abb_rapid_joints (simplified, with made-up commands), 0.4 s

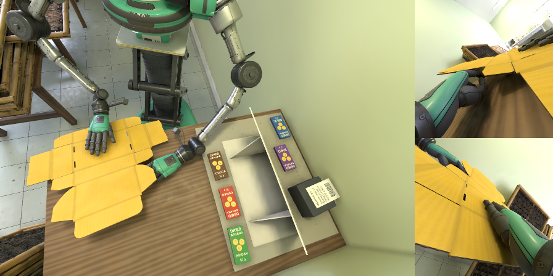R joints 24 51 -80 100 -69 -47 124, 433 -134 784, 62 18 -76, 74 18 65, 31, tips 56 104 74, 27 145 95, 4 155 100, -18 146 96, -40 123 85. L joints 44 41 -76 73 19 22 35, 554 76 838, 44 -52 -73, -47 56 -68, 0, tips 33 -78 94, 29 -109 122, 5 -40 64, -10 -37 59, -22 -37 54. Torso joints 330. Base. Camera 711 230 1606, -42 7 -91, -9 99 12
T_ROB_R: MoveAbsJ [23.5,50.8,-79.8,100.0,-69.4,-47.3,124.3], v10, fine, tool0;
T_ROB_R: g_MoveTo 31.2;
T_ROB_R: Set_thumb [56.2,103.8,74.3];
T_ROB_R: Set_index [26.5,145.0,95.3];
T_ROB_R: Set_middle [4.2,155.1,100.0];
T_ROB_R: Set_ring [-17.8,146.2,96.0];
T_ROB_R: Set_little [-40.0,122.8,85.1];
T_ROB_L: MoveAbsJ [43.7,40.8,-75.8,73.5,19.5,22.1,34.9], v10, fine, tool0;
T_ROB_L: g_MoveTo 0.0;
T_ROB_L: Set_thumb [33.1,-78.2,94.1];
T_ROB_L: Set_index [28.9,-108.7,121.9];
T_ROB_L: Set_middle [5.4,-40.2,64.2];
T_ROB_L: Set_ring [-10.2,-37.5,59.0];
T_ROB_L: Set_little [-22.3,-37.4,54.4];
Set_torso [330.0];
Set_base [0.0,0.0,0.0];

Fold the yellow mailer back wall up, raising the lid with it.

T_ROB_R: MoveAbsJ [28.6,56.5,-80.2,110.4,-35.6,-42.1,98.3], v150, fine, tool0;
T_ROB_R: g_MoveTo 28.8;
T_ROB_R: Set_thumb [55.5,103.5,74.7];
T_ROB_R: Set_index [26.5,142.0,98.3];
T_ROB_R: Set_middle [4.3,151.1,103.6];
T_ROB_R: Set_ring [-17.7,141.7,100.7];
T_ROB_R: Set_little [-40.2,122.6,85.1];
T_ROB_L: MoveAbsJ [43.8,40.7,-75.8,73.4,19.5,22.0,34.9], v10, fine, tool0;
T_ROB_L: Set_thumb [33.1,-78.2,94.0];
T_ROB_L: Set_index [28.2,-110.2,120.8];
T_ROB_L: Set_middle [5.4,-39.5,64.6];
T_ROB_L: Set_ring [-10.2,-37.5,58.9];
T_ROB_L: Set_little [-22.2,-37.4,54.3];
Set_base [0.2,-0.1,0.0];
